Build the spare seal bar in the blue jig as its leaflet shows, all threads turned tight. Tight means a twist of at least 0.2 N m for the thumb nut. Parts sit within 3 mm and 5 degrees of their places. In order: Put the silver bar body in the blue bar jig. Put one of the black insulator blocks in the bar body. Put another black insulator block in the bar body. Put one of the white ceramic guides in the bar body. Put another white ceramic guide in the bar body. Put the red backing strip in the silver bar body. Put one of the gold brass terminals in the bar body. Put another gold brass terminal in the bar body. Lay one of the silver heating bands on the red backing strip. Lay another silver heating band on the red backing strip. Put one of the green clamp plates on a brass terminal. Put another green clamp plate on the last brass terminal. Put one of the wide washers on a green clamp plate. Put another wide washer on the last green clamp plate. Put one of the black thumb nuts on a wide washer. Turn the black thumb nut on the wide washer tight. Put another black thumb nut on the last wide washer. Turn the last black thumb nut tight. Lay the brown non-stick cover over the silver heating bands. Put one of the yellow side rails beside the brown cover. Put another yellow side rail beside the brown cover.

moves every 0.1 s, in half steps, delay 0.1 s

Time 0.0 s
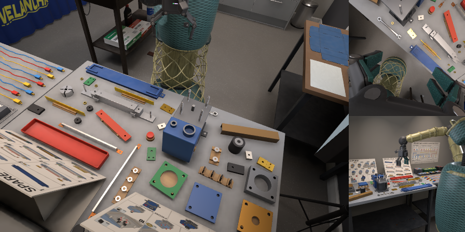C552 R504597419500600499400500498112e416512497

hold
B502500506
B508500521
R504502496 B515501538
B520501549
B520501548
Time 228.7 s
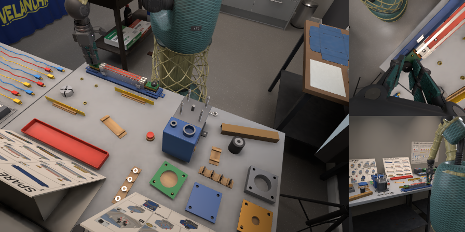C552 R413652450501600500496500400022e453491497

R500500500500618502500e586516435
R500500500500618502500
R500500500502618502500e590528427
R500500500502618502500e593536422
R500500500500618502500e595544422
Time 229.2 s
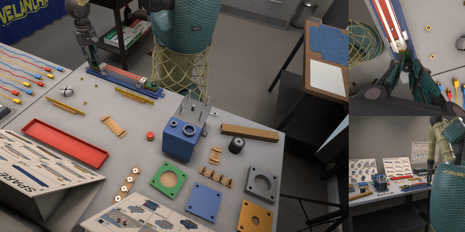C552 R413652450500600499408500460022e474495481

R500500500500618500500
R500500500502618500500e589560423
R500500500502618500500e587566423
R502500500500618502500e582570429
R502500500500616502500
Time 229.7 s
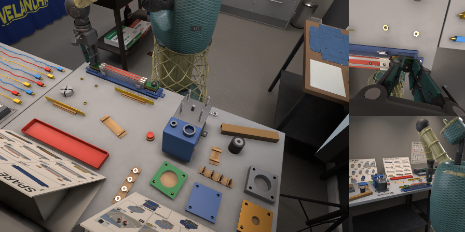C552 R413652450501600499425501566022e497509461

R502500500502614500500e563572439
R502500500502612500500
R502500500500612500500e550570450
R502500500500610500500
R502500500502608500500e537564461
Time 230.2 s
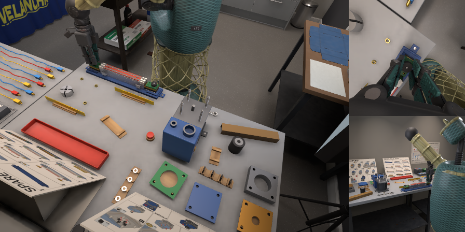C552 R413652450500600499523501597022e513527446

R502500500500608500500e533562465
R502500500500608500500
R502500500500608500500e525556470
R502502500500606500500
R502502500500606500500e518552475
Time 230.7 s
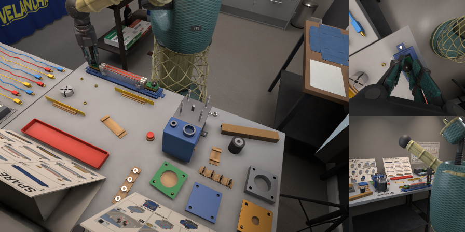C552 R413652450500600499595500530022e521543436

R502502500500606500500e518552477
R502502500500604500500e516550479
R502502500500602500500e514546481
R502502500500602500500e511544483
R502502500500602500500e509542485
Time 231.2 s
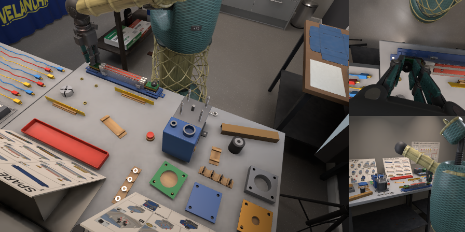C552 R413652450500600500577500436022e526556431

R502502500500602500500e507540487
R502502500498602500500e507538487
R502502500498572500500
R502502500500530500500
hold
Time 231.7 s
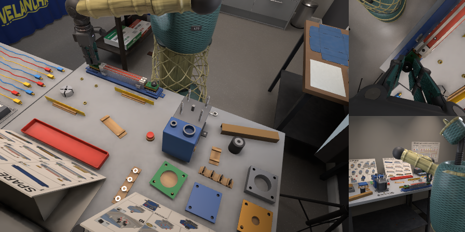C552 R413652450500600500500500400022e528566427

hold
R500500500500500500500
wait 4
R500500500500500500500
hold
hold
hold
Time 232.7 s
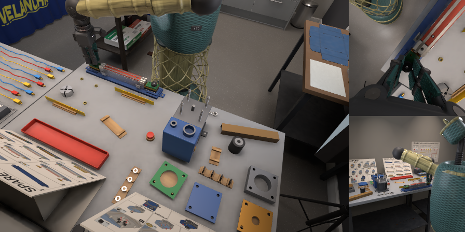C552 R413652450500600500496500400022e528566427

R500500500500498500511
hold
hold
hold
R502498502500484500500
R502500502500450500500e498482506
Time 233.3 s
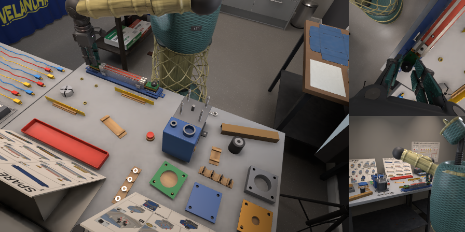C552 R413652450500600500496500400033e528566427

R502500502500424500500
R500500500500410500500e493468511
R500500500500402500500
R500500500502398500500e491462515
R502498500500398500500e491460515
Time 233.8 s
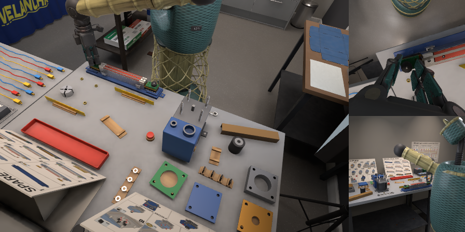C552 R413652450500600500562500421033e526558430

R502498500500398500500
R500498502500396500500e486454519
R500498502500394500500
R500500500500392500500e482452523
R500498500500392500500
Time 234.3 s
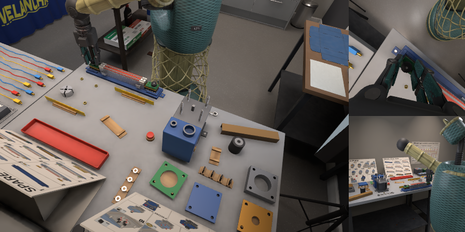C552 R413652451500600500600500498033e522545435

R500498500502394500500e478450526
R500498500500394500500e478450526
R502500500500392500500
R502500500500390500500e467440537
R500498502500388500500
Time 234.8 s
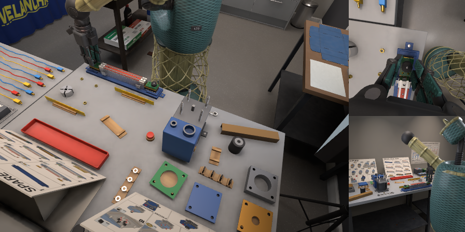C552 R413652450500600500545500589033e515531443

R500498502500388502500e458438545
R500498500500388502500
R500498500502386500500e445436554
R500498500502384500500e437438559
R500498500500382500500e432438565
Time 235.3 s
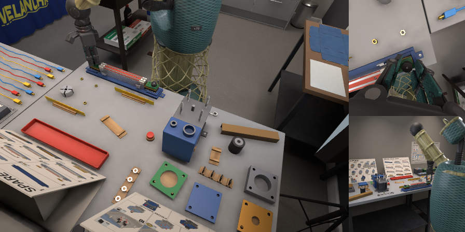C552 R413652450500600500443500582033e502513456

R502498500500382500500
R502498502500382500500e420446570
R500500502500382500500
R500500500502384500500
R500498500502384500500e420468566
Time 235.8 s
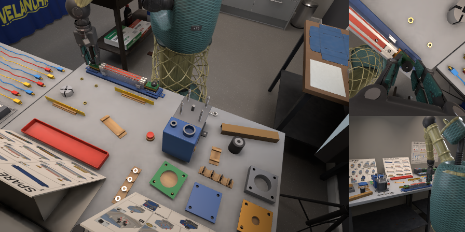C552 R413652451500600500401500484033e481498474

R500498500500384500500e422474564
R502500500500384500500
R502500500500382500500
R500498500500382500500e427490558
R500498502500384500500
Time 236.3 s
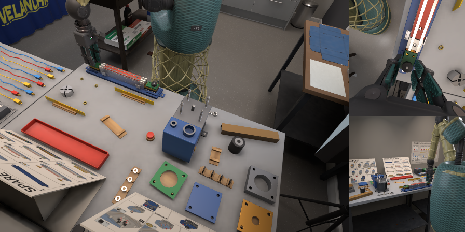C552 R413652450500600500472500404033e459491492

R502498500500398500500
R502500500500442500500
R500500500
hold
hold
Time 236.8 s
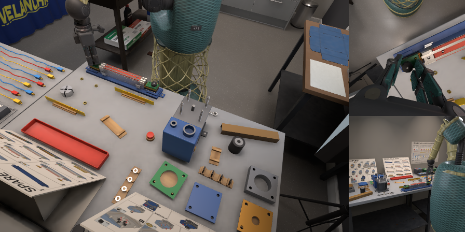C552 R413652450500600499541499409033e446491502

R500500502500500500467
hold
hold
hold
R500498500500516500500
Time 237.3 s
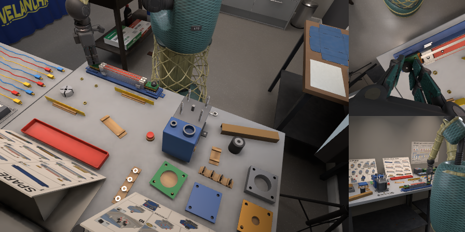C552 R413652450500600499541500409023e446491502

R500500500500560500500e545500466
R502500500500600500500
R502500500500616502500
R500500500502620502500e584510437
R500500500502618500500e586516431
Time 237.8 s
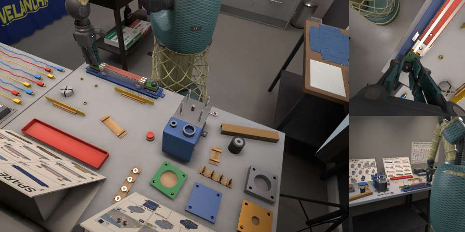C552 R413652450500600499479499402022e457491494

R500500500500618500500
R500500500500618502500e590528427
R500500500502618502500
R502500500502618500500e595546422
R500500500500618500500
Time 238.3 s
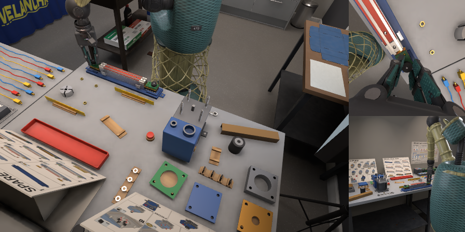C552 R413652450500600499406500466022e479497476

R500500500500618502500e589558423
R500500500502618502500
R502500500502618500500e580572428
R502500502500616500500
R502500500500614500500e563572441
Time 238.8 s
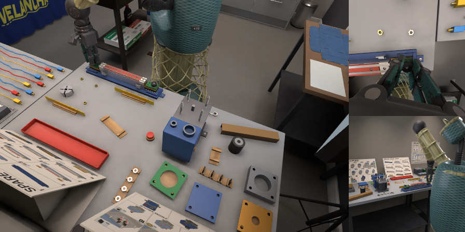C552 R413652450500600499438501578022e501513457

R502500500500612500500
R502500500502612500500e548568450
R502500500500612500500e546568456
R502500500500610500500
R502500500502608500500e533560467
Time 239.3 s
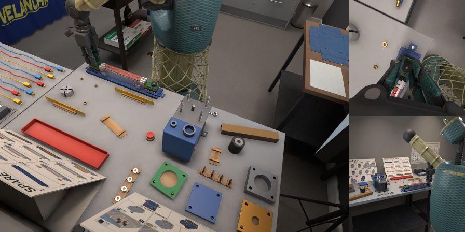C552 R413652450500600499539501592022e515531443

R502500500500606500500e531560466
R502500500500606500500
R502500500500608500500e522552474
R502500500500608500500
R502500500500606500500e518550479
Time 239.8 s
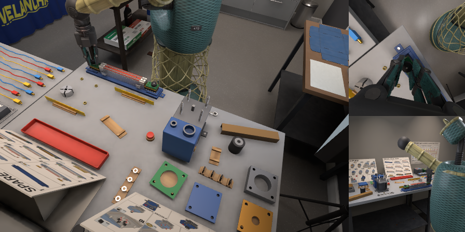C552 R413652450500600499599500514022e522546435

R502500500500604500500
R502500500500602500500e514546481
R502500500500602500500
R502500500500602500500e511542485
R502500500500602500500e511544485
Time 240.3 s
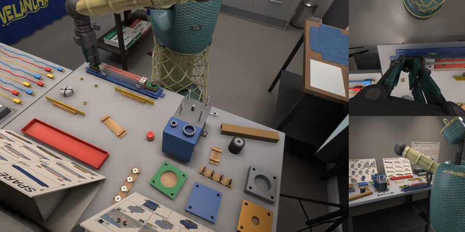C552 R413652450500600500566500425022e526558430

R502500500500604500500e509542487
R502500500500580500500
R502500500500538500500
hold
hold
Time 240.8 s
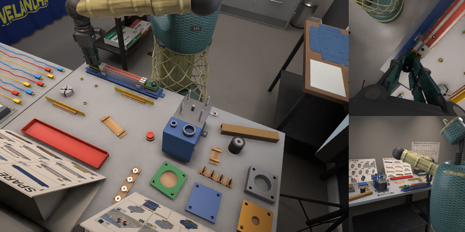C552 R413652450500600500497500400022e528566427

R500500500500500500500
hold
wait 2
R500500500500498500511
hold
hold
